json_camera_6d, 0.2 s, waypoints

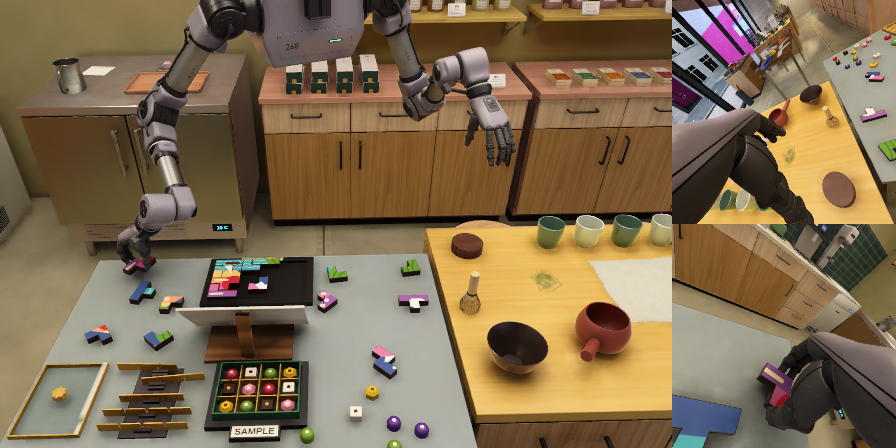R -537 105 1455, 1 82 57, -89 -25 38, 45, tips 15 16 124, 23 77 126, 5 77 125, -11 41 60, -27 38 54. L 376 -188 1389, 1 82 57, -40 -52 75, 96, tips 15 12 123, 26 -105 124, 5 -106 125, -16 -106 122, -40 -102 103. Base. Camera 953, -1 -82 -57
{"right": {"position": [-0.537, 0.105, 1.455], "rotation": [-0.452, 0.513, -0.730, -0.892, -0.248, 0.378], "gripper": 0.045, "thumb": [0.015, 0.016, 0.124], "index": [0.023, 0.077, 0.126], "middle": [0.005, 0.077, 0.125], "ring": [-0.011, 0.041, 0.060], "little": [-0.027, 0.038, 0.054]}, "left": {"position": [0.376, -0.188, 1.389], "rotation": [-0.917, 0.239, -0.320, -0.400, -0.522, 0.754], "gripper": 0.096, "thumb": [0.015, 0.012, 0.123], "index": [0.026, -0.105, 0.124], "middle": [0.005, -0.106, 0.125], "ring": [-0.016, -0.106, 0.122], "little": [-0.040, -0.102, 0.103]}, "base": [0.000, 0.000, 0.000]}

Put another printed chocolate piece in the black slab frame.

{"right": {"position": [-0.537, 0.099, 1.451], "rotation": [-0.421, 0.521, -0.743, -0.907, -0.230, 0.353], "gripper": 0.030, "thumb": [0.015, 0.025, 0.123], "index": [0.023, 0.072, 0.125], "middle": [0.005, 0.072, 0.124], "ring": [-0.011, 0.042, 0.057], "little": [-0.027, 0.039, 0.053]}, "left": {"position": [0.376, -0.189, 1.389], "rotation": [-0.917, 0.240, -0.320, -0.400, -0.522, 0.754], "gripper": 0.096, "thumb": [0.015, 0.012, 0.123], "index": [0.026, -0.105, 0.124], "middle": [0.005, -0.106, 0.125], "ring": [-0.016, -0.106, 0.122], "little": [-0.040, -0.102, 0.103]}, "base": [0.000, 0.000, 0.000]}
